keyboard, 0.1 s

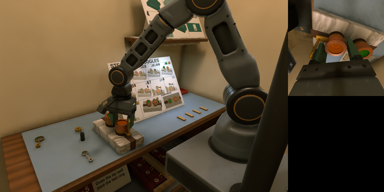R -72 350 612, 0 100 0, -92 0 39, 58. Base. Camera 1291, 1 36 93, 100 -3 0

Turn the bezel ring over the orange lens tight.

> z11
